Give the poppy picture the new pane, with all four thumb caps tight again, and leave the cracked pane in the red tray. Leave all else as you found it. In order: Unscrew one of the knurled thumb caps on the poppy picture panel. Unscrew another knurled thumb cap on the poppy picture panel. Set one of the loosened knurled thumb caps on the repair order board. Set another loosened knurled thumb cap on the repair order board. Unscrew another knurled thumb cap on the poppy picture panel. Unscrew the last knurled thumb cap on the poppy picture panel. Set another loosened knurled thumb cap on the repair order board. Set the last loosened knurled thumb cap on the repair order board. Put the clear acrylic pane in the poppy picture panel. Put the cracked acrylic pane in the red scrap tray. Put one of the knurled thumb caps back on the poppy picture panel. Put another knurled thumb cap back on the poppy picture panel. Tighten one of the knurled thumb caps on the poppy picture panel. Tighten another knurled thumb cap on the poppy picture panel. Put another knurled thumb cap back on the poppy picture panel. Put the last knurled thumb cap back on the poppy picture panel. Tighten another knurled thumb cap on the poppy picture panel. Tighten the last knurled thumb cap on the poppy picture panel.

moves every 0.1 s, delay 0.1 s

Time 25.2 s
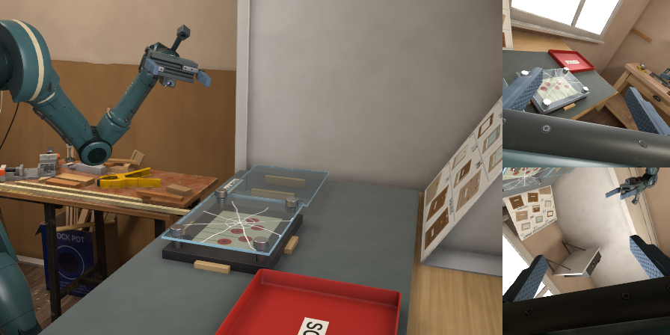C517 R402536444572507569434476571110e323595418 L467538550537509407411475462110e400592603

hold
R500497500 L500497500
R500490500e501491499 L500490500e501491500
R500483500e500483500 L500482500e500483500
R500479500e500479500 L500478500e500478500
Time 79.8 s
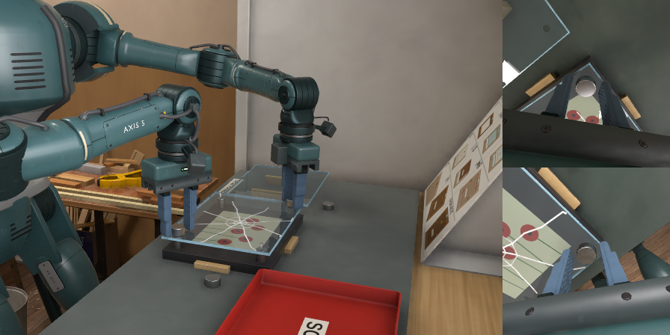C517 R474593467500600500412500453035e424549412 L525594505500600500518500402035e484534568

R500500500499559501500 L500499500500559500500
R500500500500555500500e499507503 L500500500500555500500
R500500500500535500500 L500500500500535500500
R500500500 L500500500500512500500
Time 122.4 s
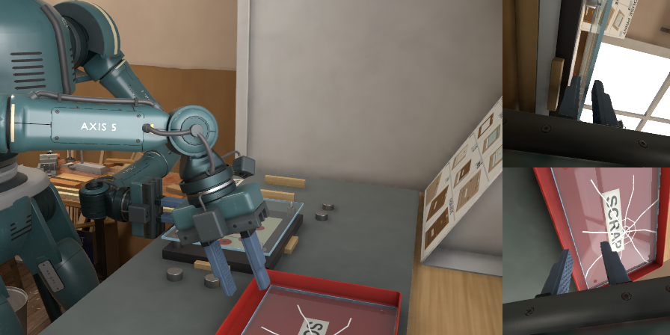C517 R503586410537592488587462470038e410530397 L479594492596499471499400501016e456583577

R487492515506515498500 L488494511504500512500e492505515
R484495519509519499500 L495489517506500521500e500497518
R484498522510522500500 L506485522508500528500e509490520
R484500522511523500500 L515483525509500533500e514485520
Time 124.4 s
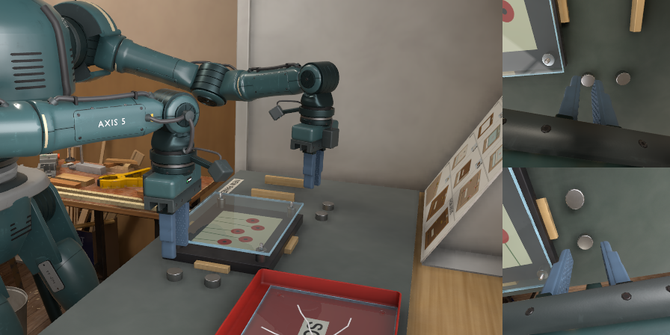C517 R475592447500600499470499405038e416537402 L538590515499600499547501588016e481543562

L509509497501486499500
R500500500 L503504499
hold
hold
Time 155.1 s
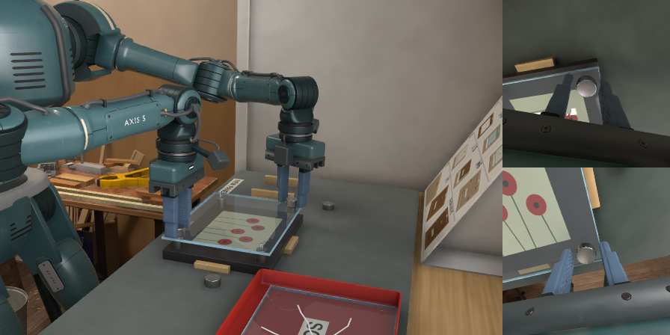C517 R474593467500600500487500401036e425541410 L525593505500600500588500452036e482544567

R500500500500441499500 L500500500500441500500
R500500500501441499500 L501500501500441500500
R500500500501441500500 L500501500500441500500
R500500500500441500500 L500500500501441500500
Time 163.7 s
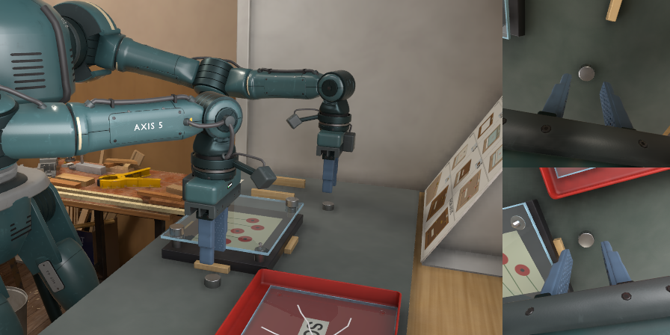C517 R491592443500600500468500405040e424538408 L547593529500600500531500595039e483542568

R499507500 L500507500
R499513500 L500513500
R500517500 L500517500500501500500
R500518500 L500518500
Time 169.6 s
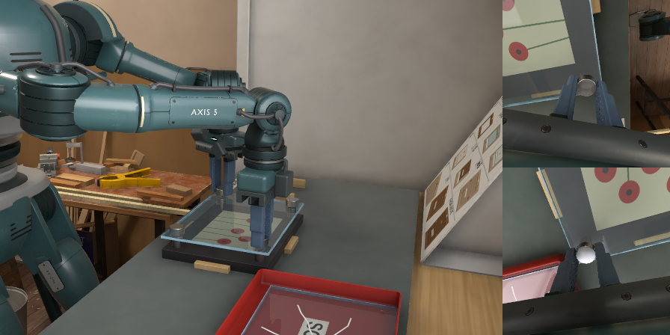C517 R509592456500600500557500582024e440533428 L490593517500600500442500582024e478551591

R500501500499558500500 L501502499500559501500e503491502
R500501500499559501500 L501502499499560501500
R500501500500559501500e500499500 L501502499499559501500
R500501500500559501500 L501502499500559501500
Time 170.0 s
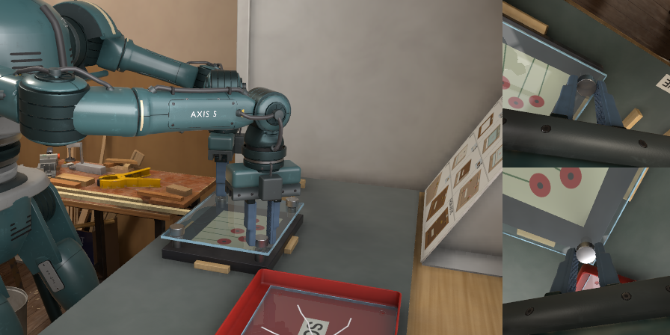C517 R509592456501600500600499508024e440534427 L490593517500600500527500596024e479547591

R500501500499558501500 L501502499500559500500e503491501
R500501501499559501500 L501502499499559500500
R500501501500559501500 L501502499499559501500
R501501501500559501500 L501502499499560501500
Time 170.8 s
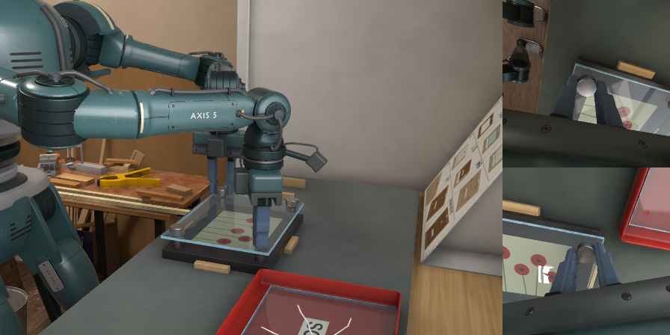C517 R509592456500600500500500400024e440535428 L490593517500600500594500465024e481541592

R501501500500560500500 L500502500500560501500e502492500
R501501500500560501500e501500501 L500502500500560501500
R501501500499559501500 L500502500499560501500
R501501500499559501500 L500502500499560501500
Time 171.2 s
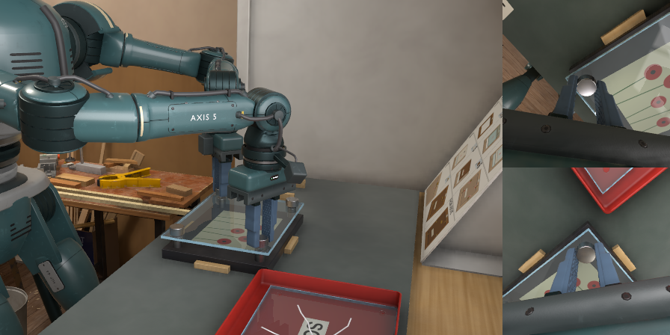C517 R509592456500600500422500438024e439537428 L490593517500600500532500405024e481538592

R501501500499559500500 L500502500500560500500
R501501499499560500500 L501502500499560500500
R501501499499559501500e500501501 L501502500499559501500e500492501
R501501499500555501500 L501502500500555501500
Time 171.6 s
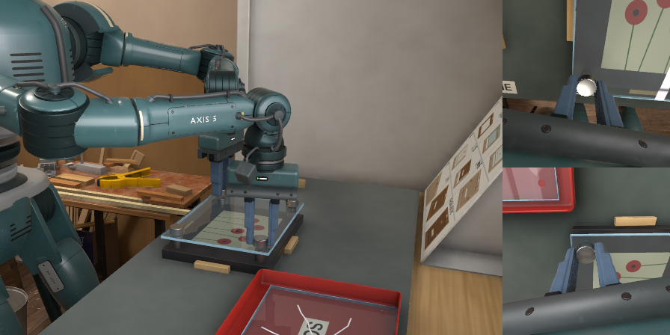C517 R509592456500600500405500531024e439539429 L490593517500600500437500422024e482535592

R501501499500535501500 L501502500500535500500
L500502500500512500500
R500500499500502500500
hold
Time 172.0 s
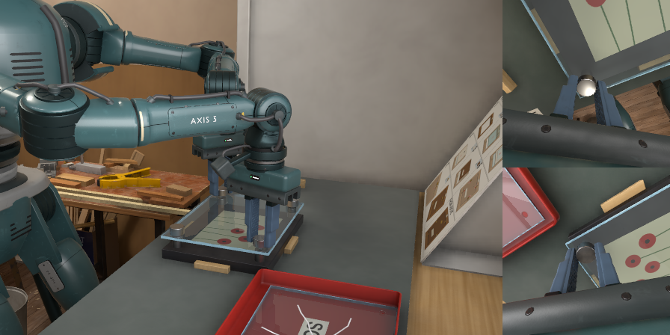C517 R509592456500600500419500559024e439539429 L490593517500600500416500445024e482534592

hold
R501501499500500500512 L500502500500500500512
hold
hold
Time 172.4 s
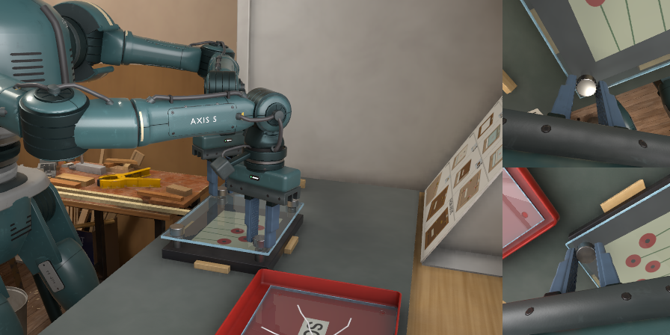C517 R510592456500600500420500559033e439539429 L490593517500600500416500445035e482535592

R500500501
R499499501500496500500 L500500500500496500500
R499499501500475500500 L500500500500475500500
R500500500500453500500 L500500499500453500500
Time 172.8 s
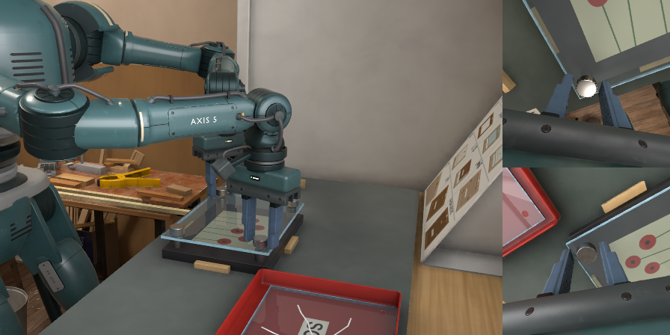C517 R509592456500600500411500546036e439539429 L490593517500600500426500433036e482535592

R500500500500443500500e501495500 L501499499500443500500
R500500500501442500500 L501499500501442499500
R500500500501441500500 L500500500501441499500
R500501500501441500500 L499500499500442499500
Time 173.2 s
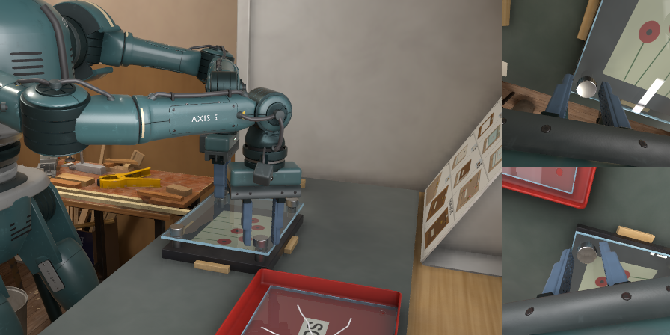C517 R509592456500600500408500462036e439538429 L490593517500600500504500400036e481538592

R500500500500441499500e500495498 L500500500500442500500e500502500
R500500500500441499500 L500500500500441500500
R500499499501441500500 L501500500501440499500
R500500500501441500500 L500500500501440500500
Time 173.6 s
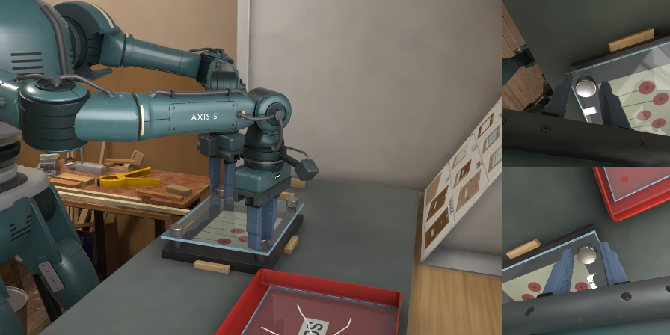C517 R509592456500600500471500404036e440536428 L490593517500600500580500440036e481540592

R500500500501441500500e500494499 L500500500500441500500
R500500500500441500500 L500500500500441499500
R500499500500441499500 L500500500501442499500
R500500500501441499500 L500500500501441500500
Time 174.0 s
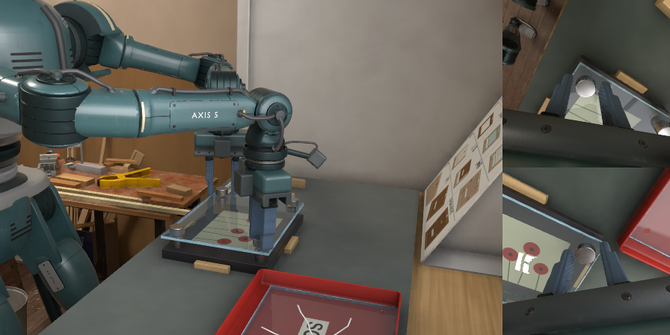C517 R509592456500600500556500417036e440535428 L490593517500600500597500523036e480543592

R500500499501441500500 L500500500500440500500e499505499
R500500500500441500500 L500500500500441499500
R500500501500440499500e502494500 L500499500500441499500
R500500501501441500500 L500499499500441500500
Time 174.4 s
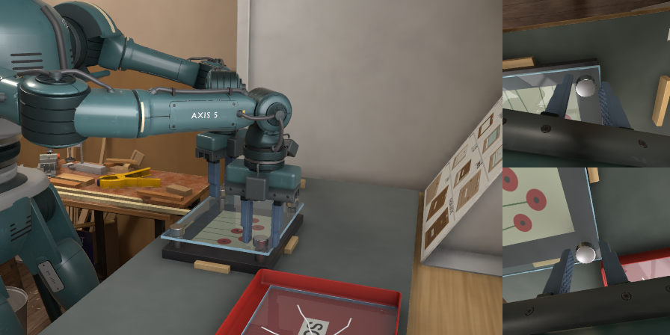C517 R509592456500600500598500480036e440535428 L490593517500600500553500585036e480545592

R500500500501441500500 L500500500500441500500
R500500500501441500500 L500501500501441500500
R500500499500441499500 L500500500501441500500
R500500500500442499500e500497499 L500500500500442499500e498506499
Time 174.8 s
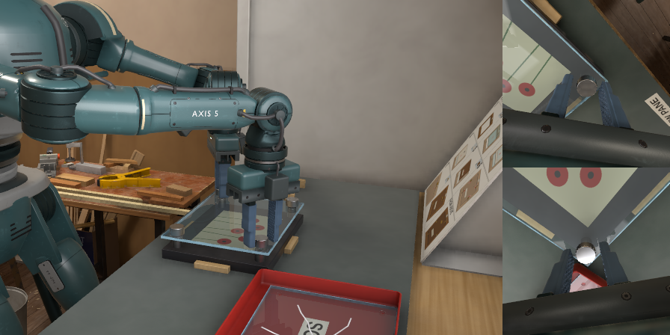C517 R509592456500600500577500563036e440533428 L490593517499600500467500595036e478549591

R500500500501441500500 L500500500500441499500
R500500500501445500500 L500500500500446499500
R500500500500466499500 L500500500501466500500
R500500500500488499500
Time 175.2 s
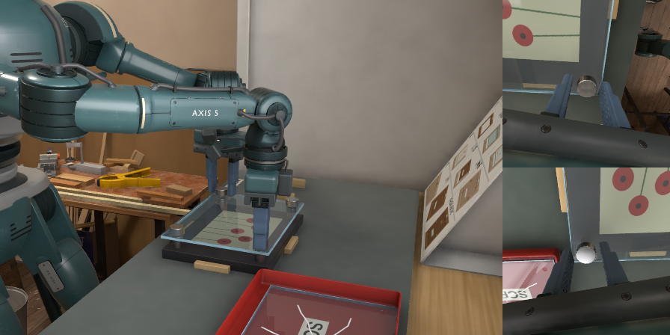C517 R509592456500600500504500600036e440533428 L490593517500600500408500538036e477553590

R500500500500498500500 L500500500500498500500
hold
hold
R500500500500501500464 L499500500500501500464
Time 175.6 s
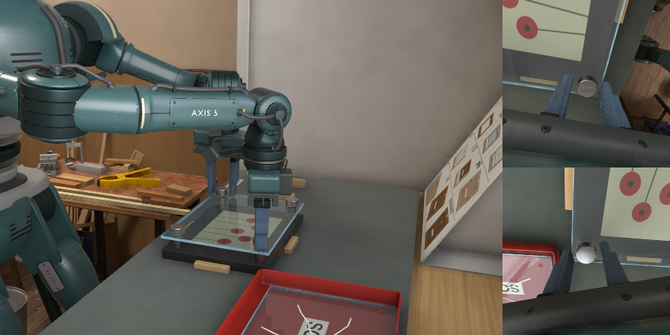C517 R509592456500600500502500600036e440533428 L490593517500600500407500536036e477553590

hold
R500500500500500500500 L500500500
hold
R500500500500504500500 L501500500500504500500
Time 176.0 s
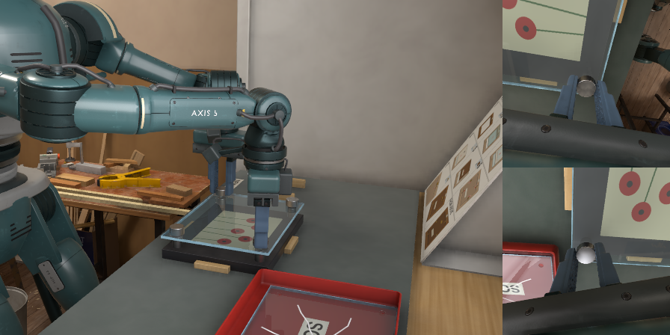C517 R509592456500600500502500600024e440533428 L490593517500600500407500537023e477553590

R500500500500524500500e501498500 L501500500500524500500
R500500500500546500500 L501500500500546500500
R500500500499557500500 L501500500499557501500
R500500500499559501500 L501500500499559501500e503490503
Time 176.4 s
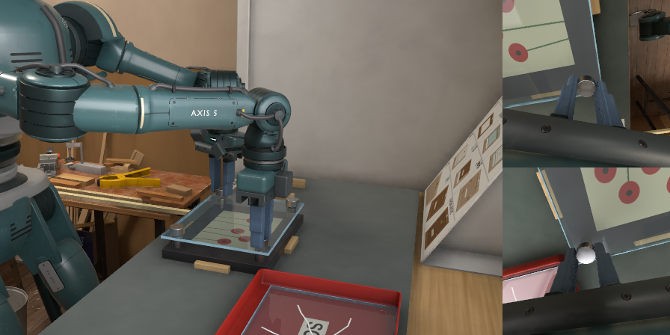C517 R509592456500600500547500588024e440533427 L490593517500600500434500575023e477551590

R500500500500559501500 L501500500500559500500
R500500500500559501500e501500501 L501500500500560500500
R500500500499558501500 L501500500499559501500
R500500500499559501500 L501500500499559501500
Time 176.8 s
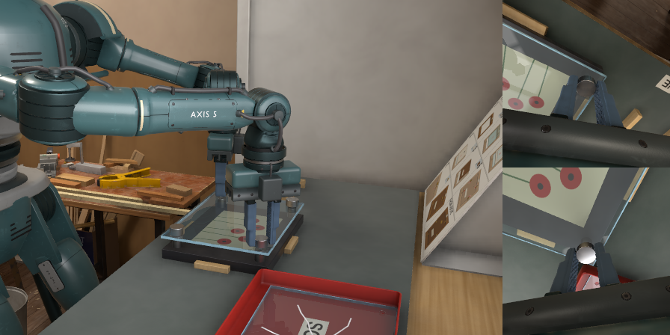C517 R509592456501600500598499519024e440534427 L490593517500600500516500599023e479547591

R500500500499559501500e501500502 L501500499499559500500e503490501
R500500500500559501500 L501500499499559500500
R500500500500559501500 L501500499499559501500
R501500500500559501500 L501500499499558501500
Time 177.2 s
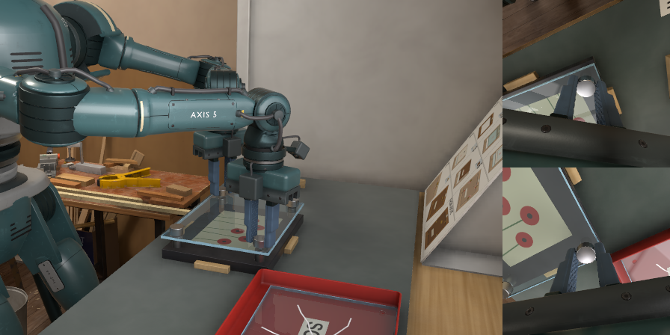C517 R509592456501600500577499436024e440534428 L490593517500600500587500549023e480544592

R501500500500559501500e501501502 L501500499499559501500
R500500500500559501500 L500500499499559501500
R500500500500559500500 L500500499499559501500e502491501
R500500500499559500500 L500500499499559501500
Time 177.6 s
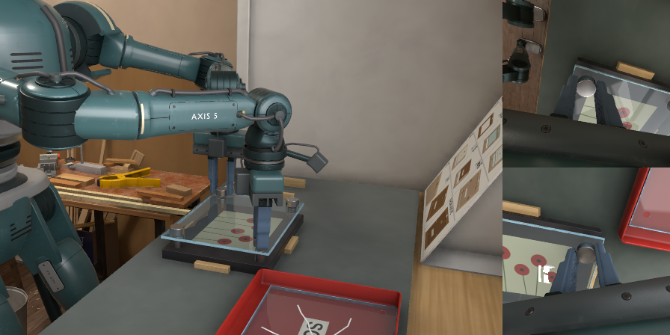C517 R509592456500600500488500401024e439536428 L490593517500600500589500455023e481540592

R500500500499559501500 L500500499499560501500
R500500500499559501500e500500501 L500500500500560501500
R500500500499560500500 L500500500500559501500
R500500500499560500500 L500500500500559501500
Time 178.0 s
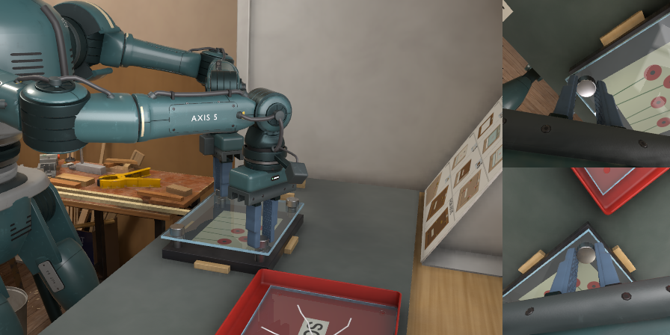C517 R509592456500600500415500447024e439537428 L490593517500600500521500402023e481538592

R500500500499559501500 L500500500500559501500e501493501
R500500500499559501500 L500500500499560501500
R500500500500559501500 L500500500499559501500
R500500500500555501500e500500500 L500500500499554501500
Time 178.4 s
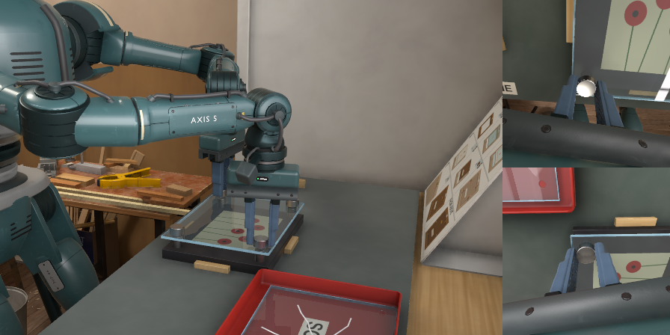C517 R509592456500600500405500532024e439539429 L490593517500600500437500422023e482536592

R500500500500535501500 L500500500499534500500
L500500500500513500500
R500500500500502500500
hold
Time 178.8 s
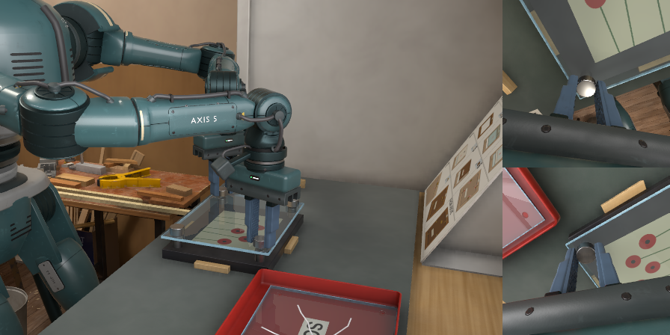C517 R509592456500600500419500559024e439539429 L490593517500600500416500445023e482535592

hold
R500500500500500500512 L500500500500500500512
hold
hold
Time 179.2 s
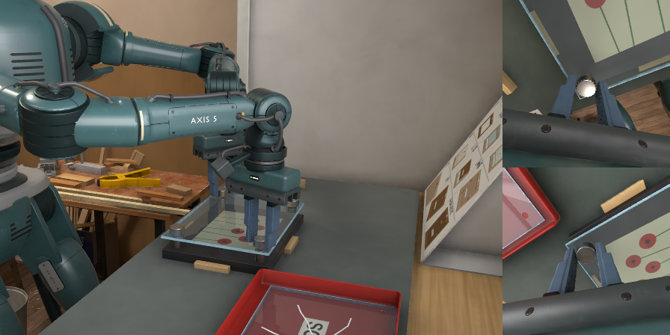C517 R509592456500600500420500559035e439539429 L490593517500600500416500445035e482535592

hold
R500500500500496500500 L500500500500496500500
R500500500500475500500 L500500500500475500500e500499501
R500500500500453500500 L500500500500453500500
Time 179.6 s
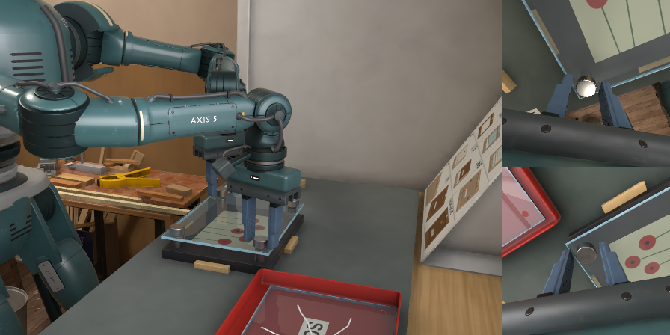C517 R509592456500600500411500546036e439538429 L490593517500600500426500433035e482535592

R500500500501443500500 L500500500500443500500
R500500500501441500500 L500500500501441499500
R500500500500440500500 L500500500501441499500
R500500500500441499500e500494499 L500500500500441500500e500504500
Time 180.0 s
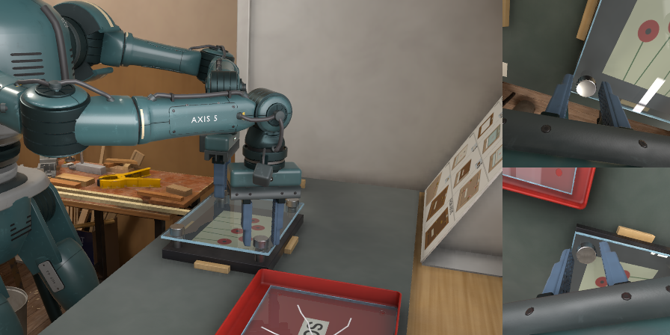C517 R509592456500600500408500461036e439538429 L490593517500600500504500400035e481538592

R500500500501442500500 L500500501500441500500
R500499500501441500500 L500500500501441499500
R500500500501441500500 L500501500501441499500
R500500500500441499500e500496499 L500500500500441500500e499505501
